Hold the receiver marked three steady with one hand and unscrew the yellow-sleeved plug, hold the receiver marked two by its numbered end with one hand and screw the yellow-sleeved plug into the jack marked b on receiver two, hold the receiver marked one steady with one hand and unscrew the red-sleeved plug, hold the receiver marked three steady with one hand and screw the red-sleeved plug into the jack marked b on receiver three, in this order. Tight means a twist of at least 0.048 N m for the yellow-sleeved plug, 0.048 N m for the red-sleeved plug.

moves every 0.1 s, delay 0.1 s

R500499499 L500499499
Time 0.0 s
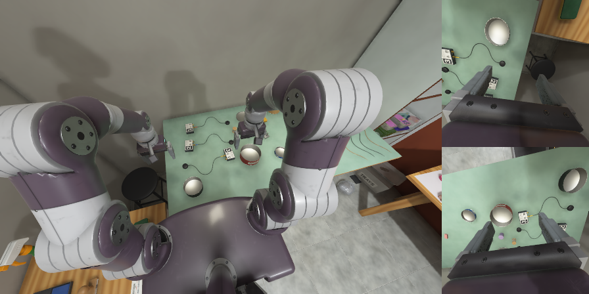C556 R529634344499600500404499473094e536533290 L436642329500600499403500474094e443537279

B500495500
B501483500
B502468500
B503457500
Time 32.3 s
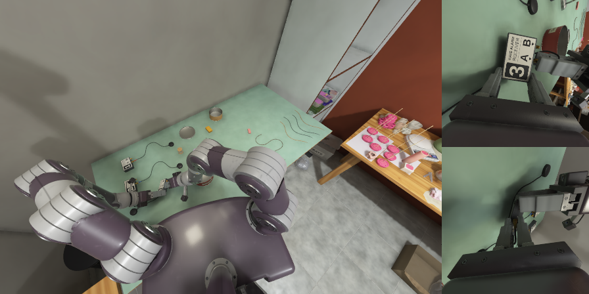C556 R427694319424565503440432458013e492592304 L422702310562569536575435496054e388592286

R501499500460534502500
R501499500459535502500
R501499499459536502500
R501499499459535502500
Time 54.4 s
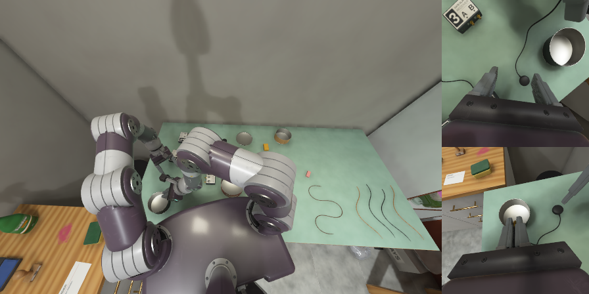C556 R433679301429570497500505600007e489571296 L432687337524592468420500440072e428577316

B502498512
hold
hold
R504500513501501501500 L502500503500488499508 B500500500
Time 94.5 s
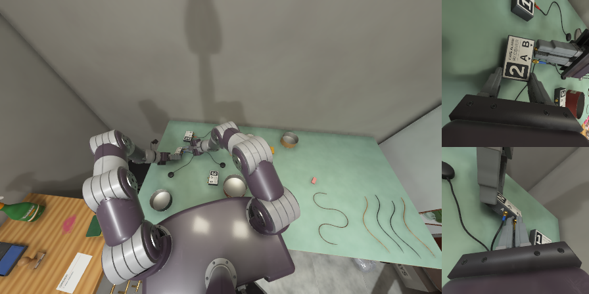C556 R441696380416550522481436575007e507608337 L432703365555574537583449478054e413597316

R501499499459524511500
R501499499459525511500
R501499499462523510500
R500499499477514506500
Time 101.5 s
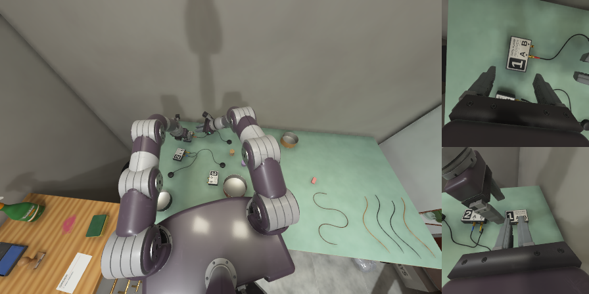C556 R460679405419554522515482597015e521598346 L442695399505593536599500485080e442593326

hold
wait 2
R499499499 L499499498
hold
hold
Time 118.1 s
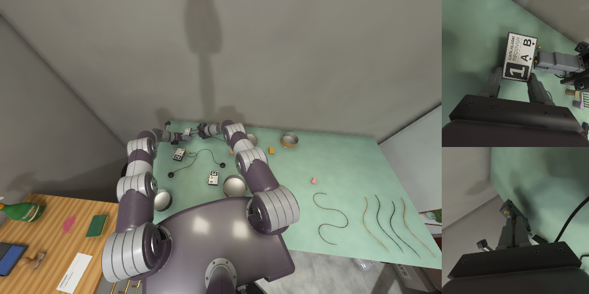C556 R449695411414547522535584460007e516622348 L444704403552574543585453478054e426617325

R501498498504498499500
R501498498520489495500
R500499498537479491500
R501499498545475488500
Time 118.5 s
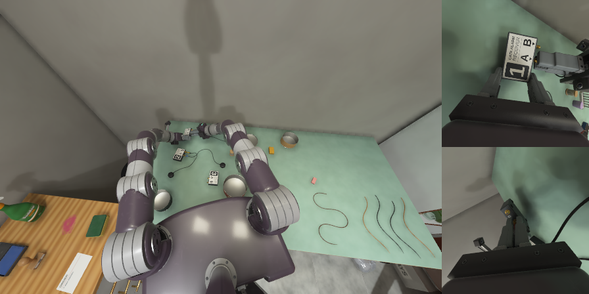C556 R450695411414546523541588474007e516622348 L444703403552574543585453478054e426617325

R501499497546475488500
R501498498547474488500
R501498498547474488500
R501499498546475488500
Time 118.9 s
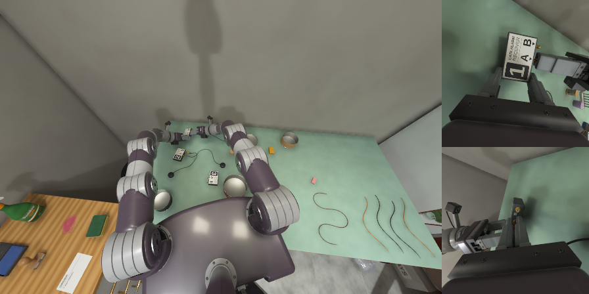C556 R450694411414546522551569551007e516622348 L444704403552574543585453478054e426617325

R501499498546475488500
R501499498547474488500
R501499498547474488500
R501499498546475488500
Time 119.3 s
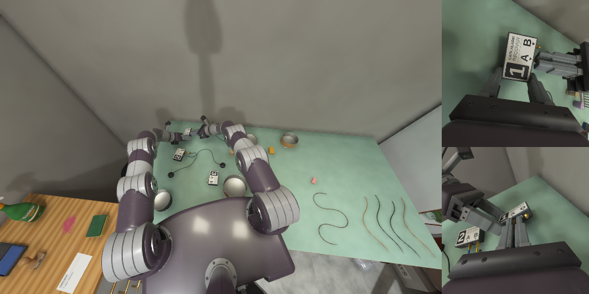C556 R449694410414546522528505596007e516623347 L444704403552574543585453478054e427617325

R501498498546475488500e500502500 Le499503499
R501499498546475488500
R501499498547474488500 L500498498500500499500
R501499499547474487500
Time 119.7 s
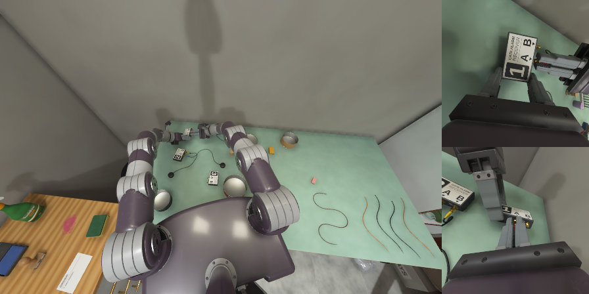C556 R449695410414546522487438577007e516624346 L444704403552574543585453478054e427617325

R501498499546475487500
R501498499546475488500
R501498499547475488500
R501499499547475488500
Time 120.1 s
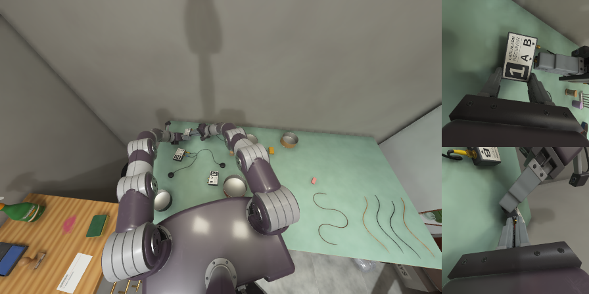C556 R450695410414546522454411507007e517627345 L444704403552574543585452478054e426618324

R501499499544477489500
R501499498526486493500
R501498498509496497500
hold
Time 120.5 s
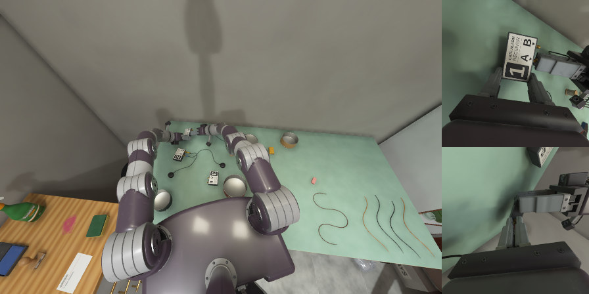C556 R450695410414546522450434444007e518630342 L444704403552574543585452478054e426618324

hold
R501499499499500500510
R501499499500500500506
hold
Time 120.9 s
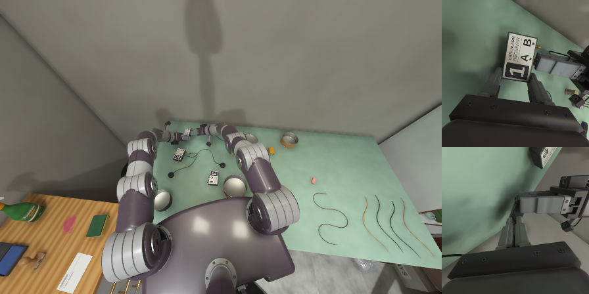C556 R450695410414546522450435443015e518630342 L444704403552574543585452478054e426618325

hold
R500498498496502501500
R500498498480511506500
R500498498463520510500
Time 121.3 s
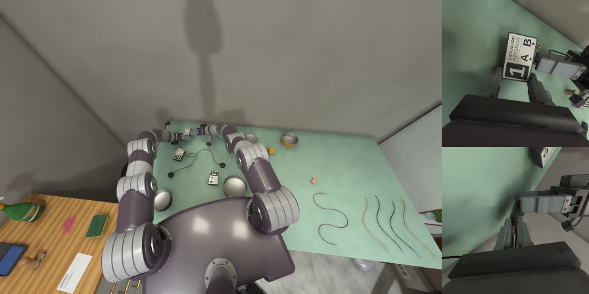C556 R450695410414546522450433445013e518630342 L444704403552573543585452478054e426618324

R501499498455524512500
R501499498454525512500
R501498498453526512500
R500498498454526512500
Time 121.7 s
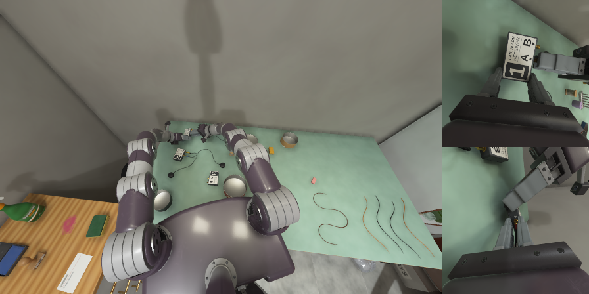C556 R450695410414546522456411514013e517626345 L444704403552574543585452478054e426618324

R500498498454525512500
R501499498455525512500
R501499499454526512500
R500498499454525513500
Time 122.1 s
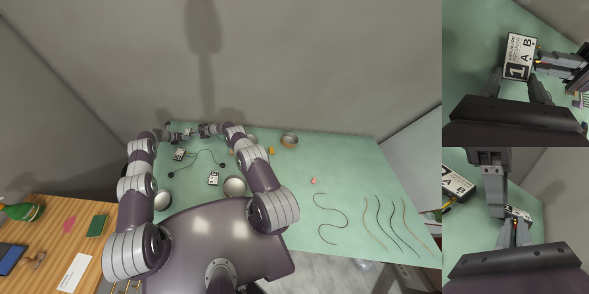C556 R450695410414547522490442581013e516624346 L444704403552574543585452478054e426618324

R500498498454525513500
R501499498454526512500
R501499498454526512500
R500499498454525512500
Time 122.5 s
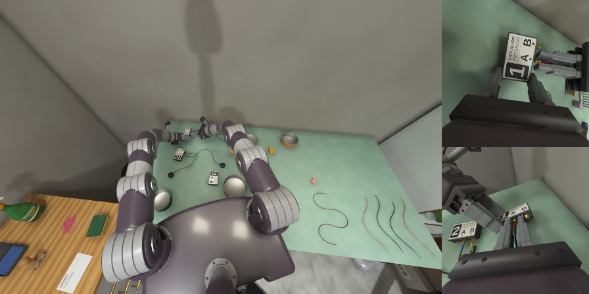C556 R450695410414546522531512594013e516623347 L444704403552574543585452478054e426618324

R500499498454525512500
R501498499454525512500
R501498499454525512500
R501499498454525512500
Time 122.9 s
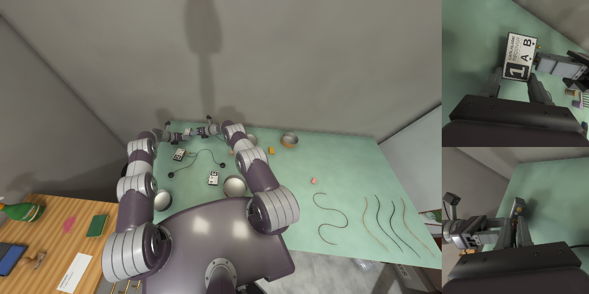C556 R450695410414546522551573545013e516623348 L444704403552574543585452478054e426618324

R500499498454526512500
R500498498457524511500
R500498498474515507500
R501499499491505502500
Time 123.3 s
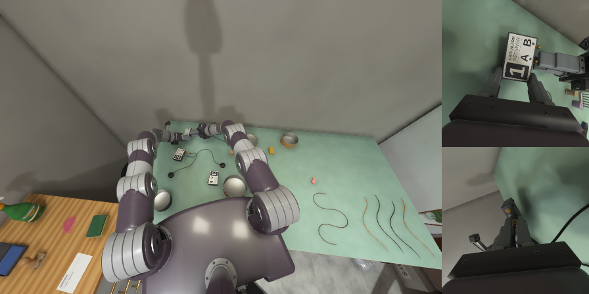C556 R450695410414546522538587468013e516622348 L444704403552574543585452478054e426618324

hold
R501498498501500500486
hold
hold
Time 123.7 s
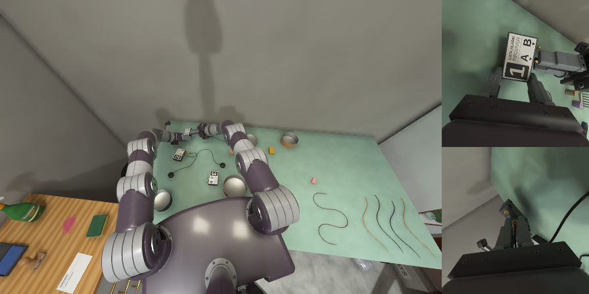C556 R450695410414546522535585460009e516622348 L444704403552574543585452478054e426618324

hold
R500499498503498499500
R500499498520489495500
R501499498537479490500
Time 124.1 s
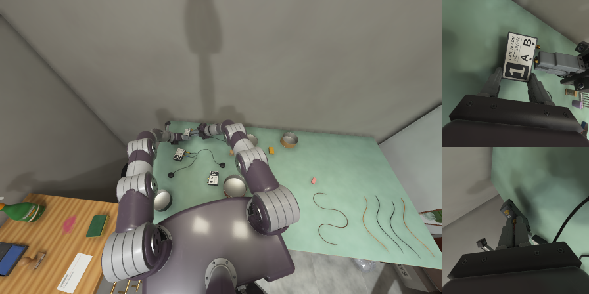C556 R450695410414546523536585462007e516622348 L444704403552574543585452478054e426618324

R501498498545475488500
R501499498546475488500
R500499498546475488500
R500499498546475488500
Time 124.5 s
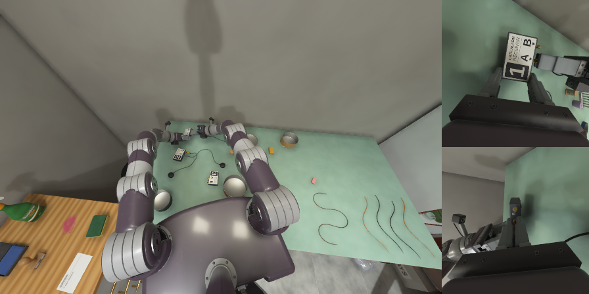C556 R450695410414546522551579533007e516622348 L444704403552574543585452478054e426618324

R500499498547474488500
R501499498547474488500
R501499498546475488500
R501499498546475488500
